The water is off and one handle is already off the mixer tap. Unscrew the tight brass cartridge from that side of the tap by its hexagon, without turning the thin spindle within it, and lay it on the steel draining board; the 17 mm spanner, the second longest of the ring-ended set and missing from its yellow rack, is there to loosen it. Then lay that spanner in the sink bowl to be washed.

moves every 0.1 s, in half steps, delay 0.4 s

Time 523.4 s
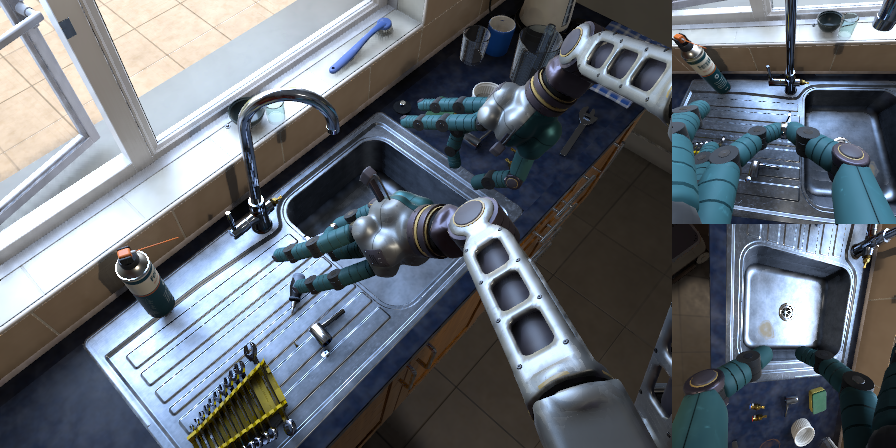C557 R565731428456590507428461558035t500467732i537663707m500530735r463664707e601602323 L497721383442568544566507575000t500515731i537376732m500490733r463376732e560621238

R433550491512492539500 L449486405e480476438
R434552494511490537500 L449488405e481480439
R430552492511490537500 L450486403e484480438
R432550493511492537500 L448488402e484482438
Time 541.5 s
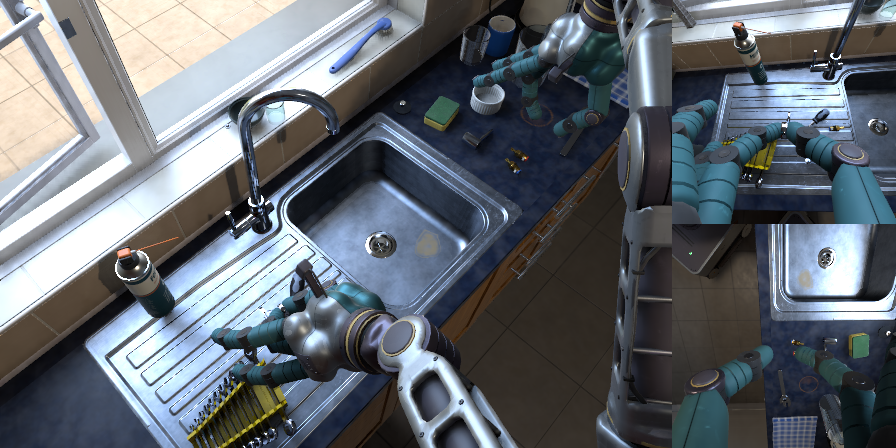C557 R613710450494600497429498571034t500468732i537660710m500530734r463662709e592615342 L478720347446570547573510568000t500515731i537387734m500490733r463382734e552608208

L553512591503522504500
L553514591504524504500e495540563
L554512594504524506500e496542561
L554510594504524504500e492548561
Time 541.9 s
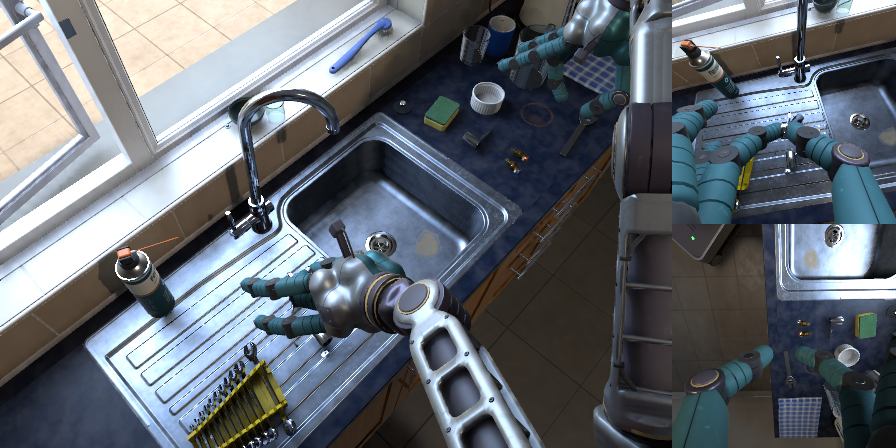C557 R625705456499600500430499571034t500468732i537660710m500530734r463662709e594620348 L489724367452569554582513555000t500515731i537387734m500490733r463382734e550614219

L551510586503522504500
L532504552504514502500
L512496517505506503500
hold
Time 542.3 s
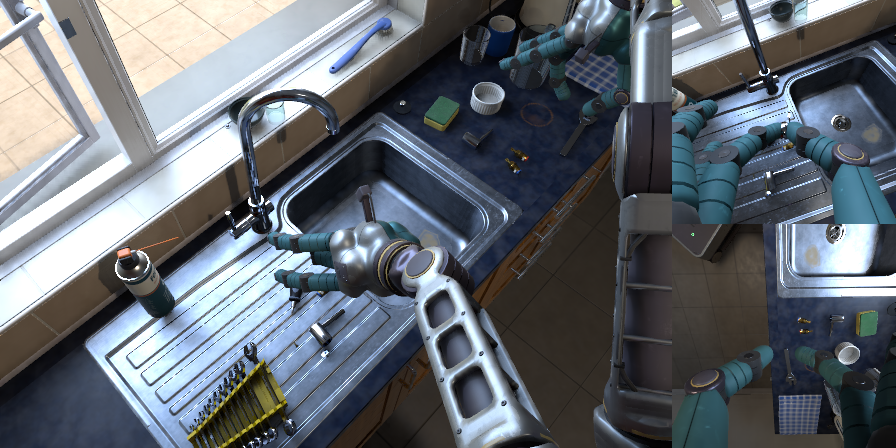C557 R625704456500600500430500571034t500468732i537660710m500530734r463662709e594620348 L500728388460568561590516541000t500515731i537387734m500490733r463382734e547622231

hold
hold
hold
R501500498
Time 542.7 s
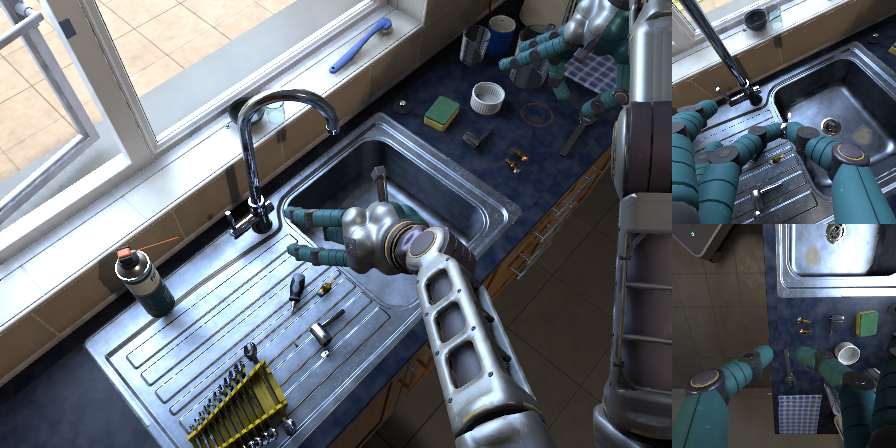C557 R625704456500600500430500571034t500468732i537660710m500530734r463662709e594619348 L505730398464568564593517534000t500515731i537387734m500490733r463382734e546629239

hold
hold
hold
L524502537502510501500
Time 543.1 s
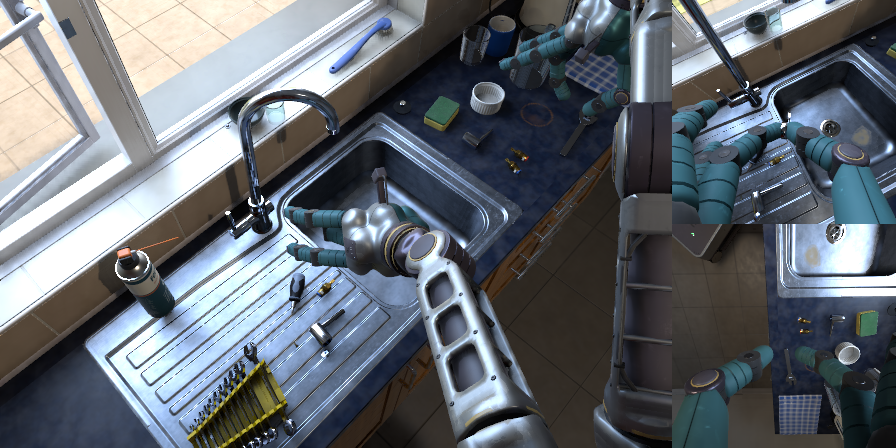C557 R625704456500600500430500571034t500468732i537660710m500530734r463662709e594620348 L505729398464567565593517533000t500515731i537387734m500490733r463382734e546628238

L546510577501518503500
L556518598500522504500
L556516598500522504500
R502496496 L554512594502522505500
L554508592504524504500
